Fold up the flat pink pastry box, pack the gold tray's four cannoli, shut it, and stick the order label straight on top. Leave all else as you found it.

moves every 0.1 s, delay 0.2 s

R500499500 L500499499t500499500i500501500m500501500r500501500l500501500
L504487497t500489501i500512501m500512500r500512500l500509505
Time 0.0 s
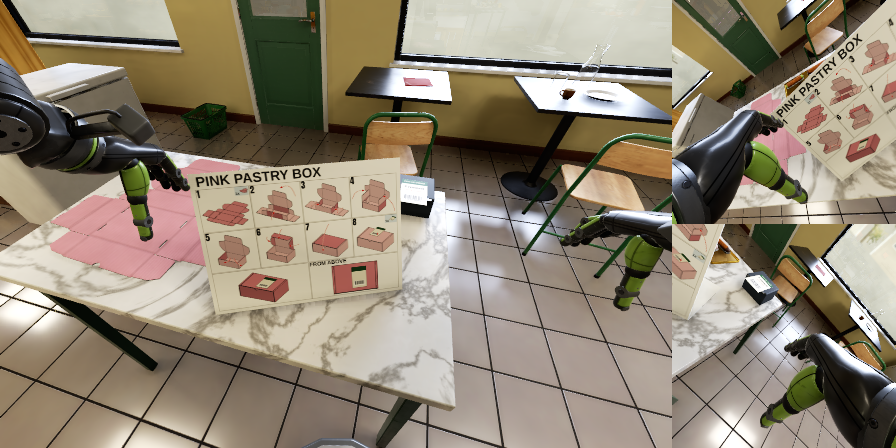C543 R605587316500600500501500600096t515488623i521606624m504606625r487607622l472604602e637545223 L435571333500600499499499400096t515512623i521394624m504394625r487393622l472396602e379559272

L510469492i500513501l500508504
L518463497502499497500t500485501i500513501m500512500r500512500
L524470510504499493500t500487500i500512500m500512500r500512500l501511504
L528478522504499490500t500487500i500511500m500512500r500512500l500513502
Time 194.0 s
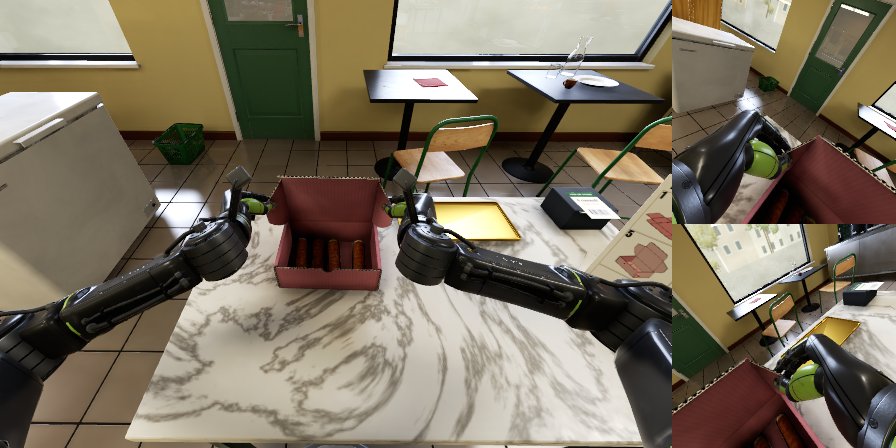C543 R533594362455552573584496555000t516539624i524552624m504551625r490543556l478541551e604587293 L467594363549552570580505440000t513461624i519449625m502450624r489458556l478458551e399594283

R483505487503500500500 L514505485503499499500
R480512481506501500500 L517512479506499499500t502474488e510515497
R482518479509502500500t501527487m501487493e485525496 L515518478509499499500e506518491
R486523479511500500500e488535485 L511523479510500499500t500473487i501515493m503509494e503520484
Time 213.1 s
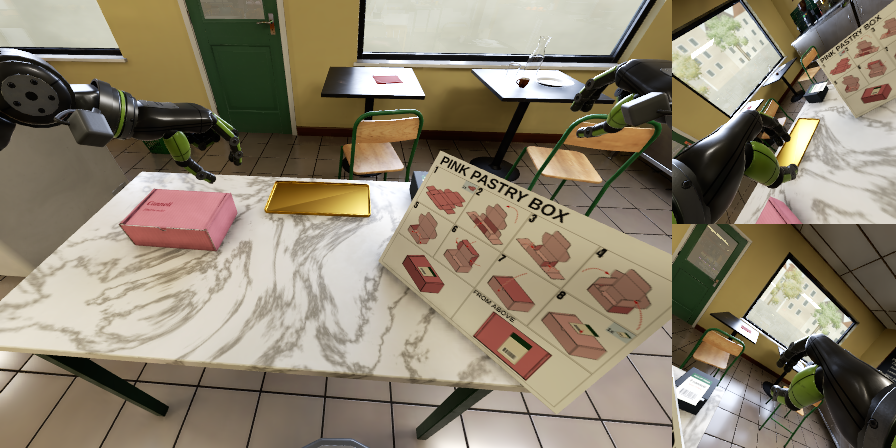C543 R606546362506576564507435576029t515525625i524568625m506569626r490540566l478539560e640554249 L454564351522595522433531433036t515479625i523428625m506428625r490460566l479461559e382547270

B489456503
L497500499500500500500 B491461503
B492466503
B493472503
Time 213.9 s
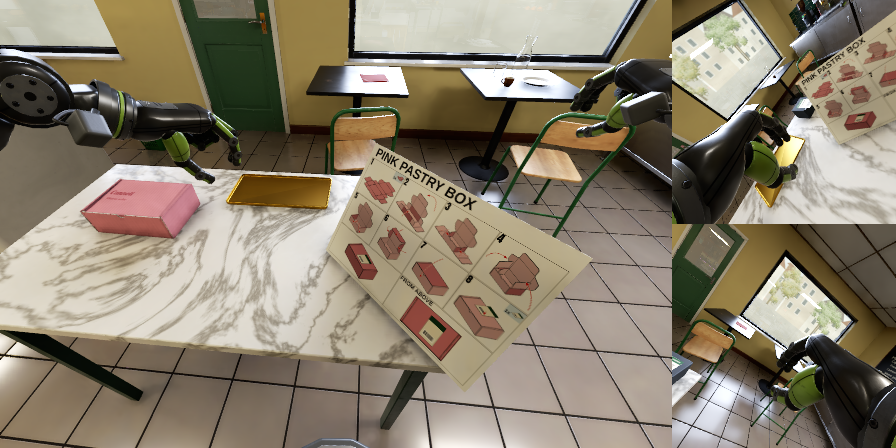C543 R606546362506576564507435576029t515525625i524568625m506569626r490540566l478539560e637554250 L453564351522595522433531433036t515479625i523428625m506428625r490460566l479461559e379547271

hold
hold
L521495504497502498500
L545491509495503496500
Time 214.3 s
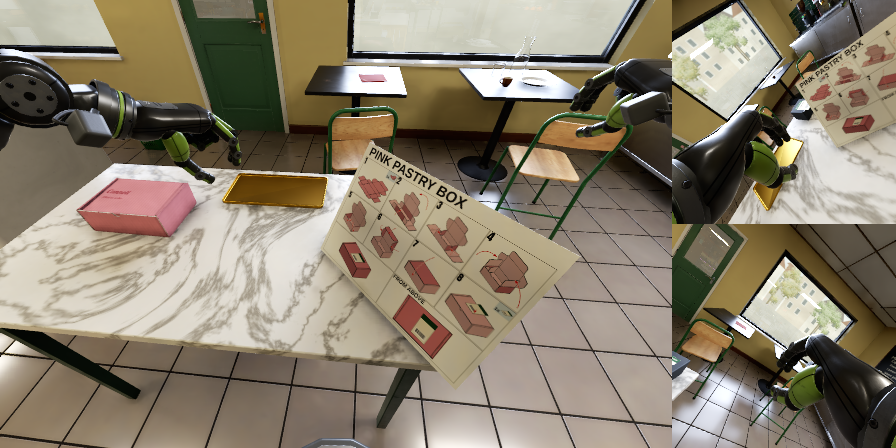C543 R606546362506576564507435576029t515525625i524568625m506569626r490540566l478539560e637554250 L453564351522595522433531433036t515479625i523428625m506428625r490460566l479461559e379547271

L554490511494504496500
L553491510494504496500e529489535
L551491508494504495500e531489532
L549492507494504495500e532493530
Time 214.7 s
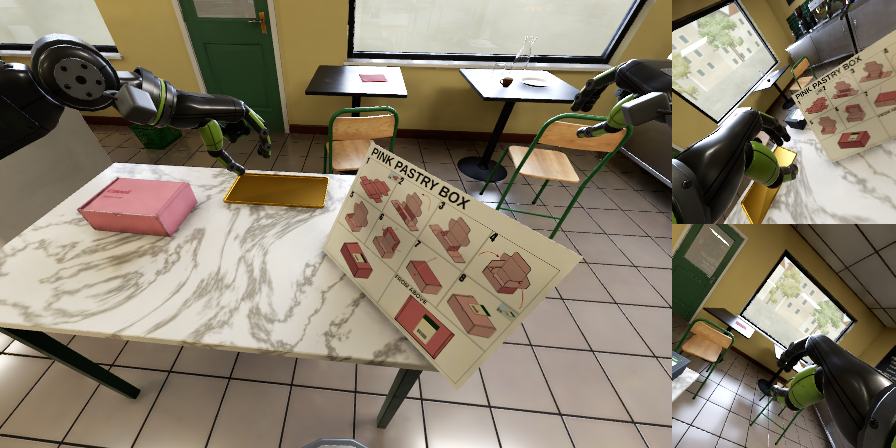C543 R606546361506576564507435576029t515525625i524568625m506569626r490540566l478539560e637554250 L472561355528595513431529434036t515479625i523428625m506428625r490460566l479461559e390543286

L549494505494504495500e533496528
L551496503494504495500e535496526
L551498502494504495500e537497524
L551499500494504495500
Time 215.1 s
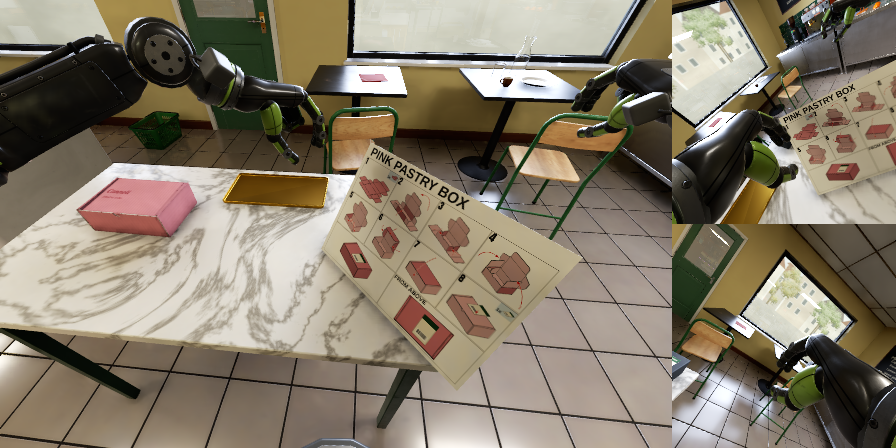C543 R606546361506576564507435576029t515525625i524568625m506569626r490540566l478539560e637554250 L495558358535594501429528435036t515479625i523428625m506428625r490460566l479461559e405540299

L551500498494504494500
L550501497493504494500
L550503496493504494500e540505515
L550506494493504495500
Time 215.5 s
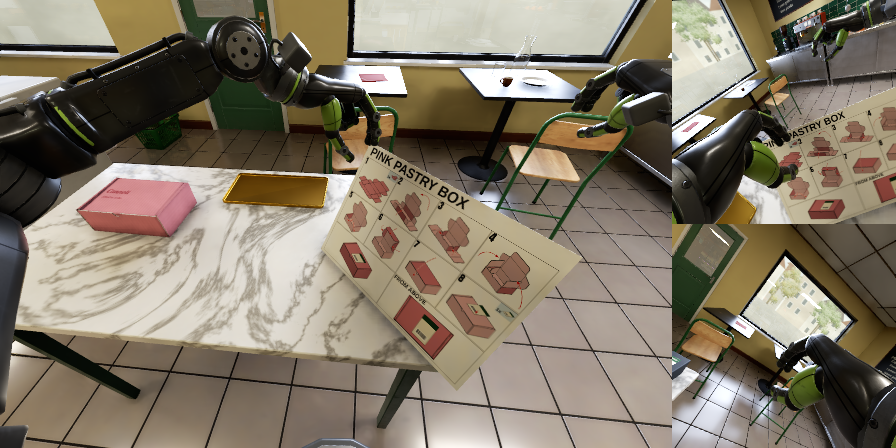C543 R606546361506576564507435576029t515525625i524568625m506569626r490540566l478539560e637554250 L515558358541591491427527437036t515479625i523428625m506428625r490460566l479461559e418541306

L550508493493504495500
L549509492493504494500
L549511491493504494500
L546510491493504494500e543513503
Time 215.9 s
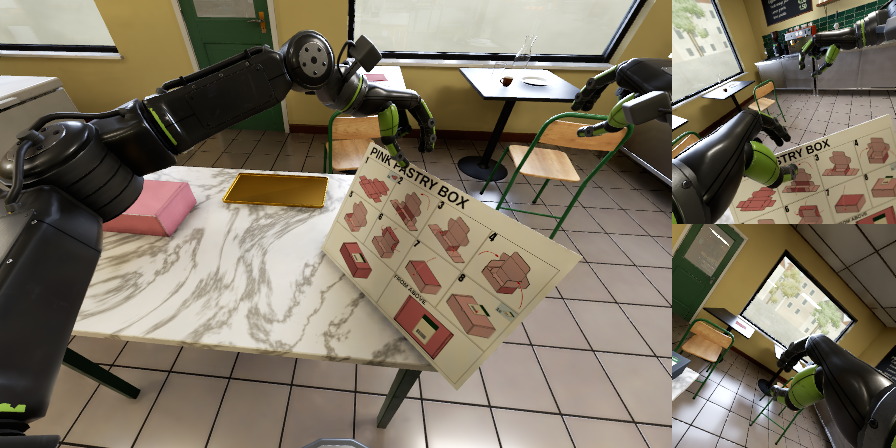C543 R606546361506576564507435576029t515525625i524568625m506569626r490540566l478539560e637554250 L541561356548585476425525439036t515479625i523428625m506428625r490460566l479461559e441546314

L527506494
L507501497
L498499499500500499500
hold
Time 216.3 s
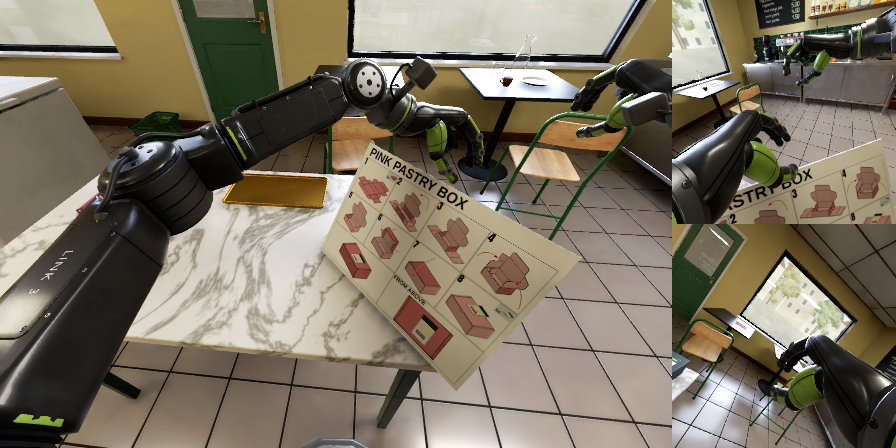C543 R606546361506576564507435576029t515525625i523568625m506569626r490540566l478539560e636554250 L557565353551579467423525441036t515479625i523428625m506428625r490460566l479461559e452550314

hold
hold
hold
L498498499
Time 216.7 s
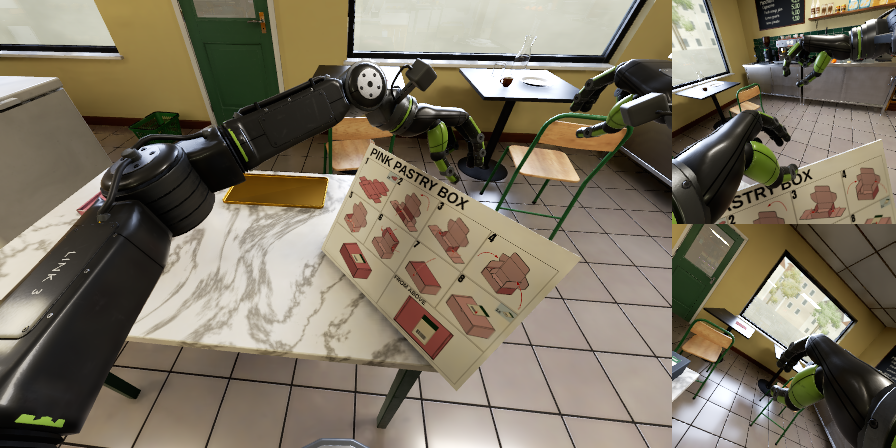C543 R606546361506576564507435576029t515525625i524568625m506569626r490540566l478539560e637554250 L557565353552579467423526441036t515479625i523428625m506428625r490460566l479461559e452550314

L498498500
hold
hold
hold
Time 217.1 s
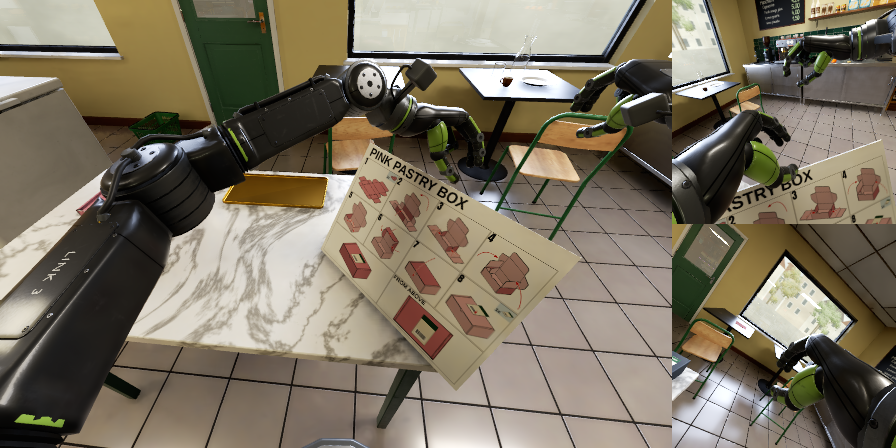C543 R606546361506576564507435576029t515525625i524568625m506569626r490540566l478539560e637554250 L557565354552579467424526441036t515479625i523428625m506428625r490460566l479461559e452550314

L494508495
L490517491
L489520491
L490518492
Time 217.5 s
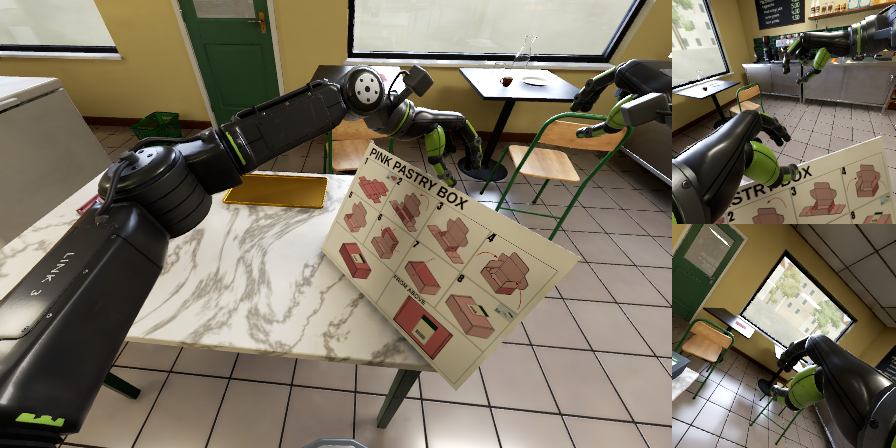C543 R606546361506576564507435576029t515525625i524568625m506569626r490540566l478539560e636554250 L555569352552579467424526441036t515479625i523428625m506428625r490460566l479461559e449552315

L491518493
L492515493
L494509495
hold
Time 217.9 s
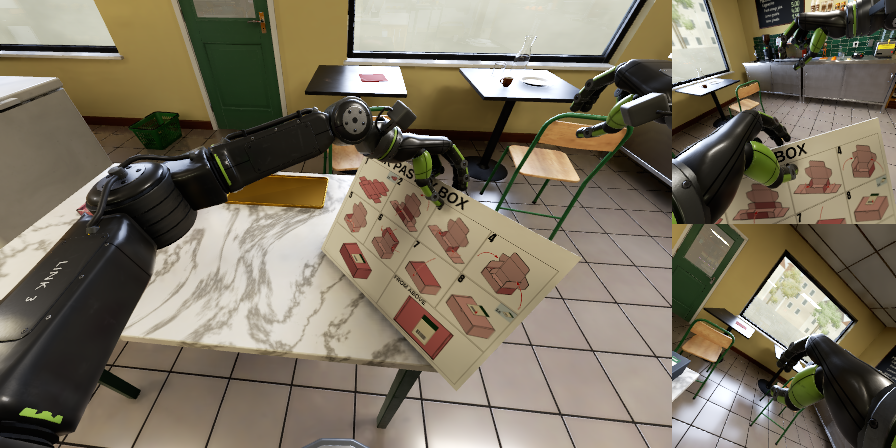C543 R606546361506576564507435576029t515525625i524568625m506569626r490540566l478539560e637554250 L552576349552579468424527441036t515479625i523428625m506428625r490460566l479461560e443557315

Ll500501500
hold
Lt500494500i500504500m500505500
hold
Li500504500m500505500
